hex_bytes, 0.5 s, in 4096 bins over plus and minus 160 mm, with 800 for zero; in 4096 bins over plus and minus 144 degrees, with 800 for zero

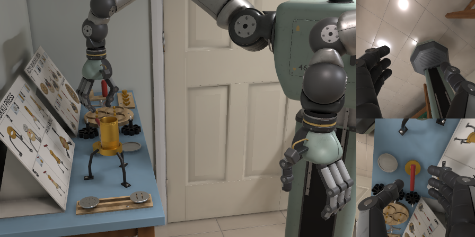R -252 434 1242, -2 100 -2, -84 -3 -54, 42, tips 0 -30 144, 23 29 146, 0 30 146, -23 30 146. L 257 445 715, -1 100 0, -62 0 78, 88, tips 0 54 145, 23 -52 147, 0 -52 147, -23 -52 147. Base. Camera 620, 0 36 93, 100 1 0

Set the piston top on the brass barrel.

6B87B298D8027FE85DAA08007FB7FB8008097FD8008008008008008008047FE8038008008004B1800800800800800800800800800800800800800800800
